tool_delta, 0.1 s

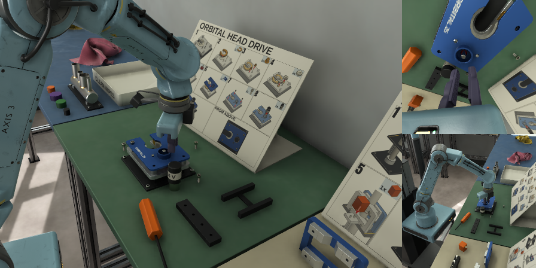R -38 450 700, 0 100 0, 14 0 99, 18. Base. Camera 542, 3 52 85, 100 -5 0

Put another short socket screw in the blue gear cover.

R476494505500499458500 B500500500
